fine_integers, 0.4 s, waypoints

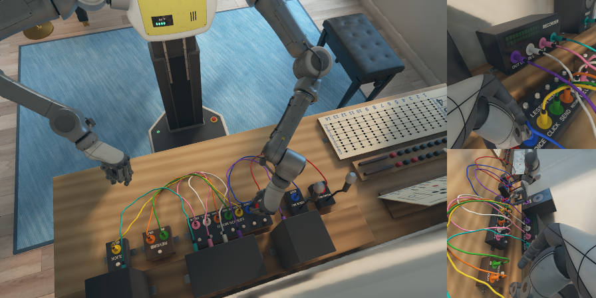R 563 -296 250, 48 -14 -87, 43 90 9, 13, tips 15 30 134, 16 71 136, 7 47 80, -11 43 72. L 719 118 90, -16 -38 -91, -92 40 0, 0, tips 17 -41 134, 18 -58 135, 7 -49 68, -11 -47 60. Base. Camera 947 -97 1074, -44 16 -88, 28 96 4
56315,-29600,24998,6059,25479,-385,1321,1510,2967,13439,1625,7150,13562,682,4666,8021,-1107,4326,7161,71923,11817,9038,15161,-23231,3291,0,1703,-4110,13362,1780,-5752,13464,713,-4884,6758,-1094,-4710,5998,0,0,0

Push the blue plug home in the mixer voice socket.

56378,-29645,24985,6063,25490,-384,1328,1457,2951,13426,1588,7186,13541,712,4684,8028,-1109,4325,7170,71629,11637,6657,15160,-23219,3197,0,1702,-4599,13263,1882,-5254,13367,713,-4758,7176,-1093,-4549,6258,-6,-7,-4
